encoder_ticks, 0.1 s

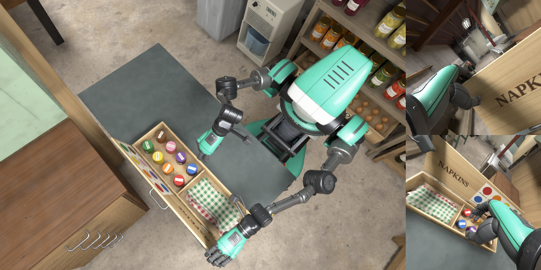R joints 118 22 -50 70 58 -108 35, 642 -135 281, -6 1 -100, 100 0 -6, 33, tips 15 23 125, 23 71 126, 6 71 125, -10 40 66, -22 39 59. L joints 114 9 -60 33 41 -45 25, 880 130 241, 55 -2 -83, -83 4 -55, 35, tips 15 -22 124, 21 -73 126, 4 -71 125, -12 -71 122, -28 -73 109. Torso joints 113. Base. Camera 914 44 1264, -29 -24 -93, -73 68 5
3389,2303,1475,2849,2707,817,2449,33,15,23,125,23,71,126,6,71,125,-10,40,66,-22,39,59,3346,2150,1368,2427,2513,1535,2334,35,15,-22,124,21,-73,126,4,-71,125,-12,-71,122,-28,-73,109,113,0,0,2048

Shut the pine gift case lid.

3389,2303,1475,2849,2707,817,2449,33,15,22,125,24,71,126,6,71,125,-10,40,66,-21,40,59,3336,2174,1366,2479,2503,1514,2356,21,15,-31,124,21,-75,126,4,-59,125,-13,-60,122,-28,-62,109,113,0,0,2048
